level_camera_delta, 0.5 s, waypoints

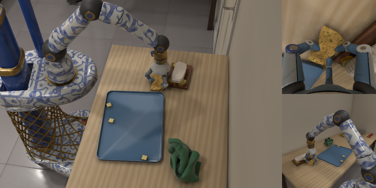R 55 1271 1131, 0 100 0, 99 0 -14, 38, tips 0 -30 133, 22 13 132, -22 13 132. Base. Camera 1274, -2 77 64, 100 3 0

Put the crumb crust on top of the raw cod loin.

R531432511500501500496t500501499i498498499m502499500 B500500500
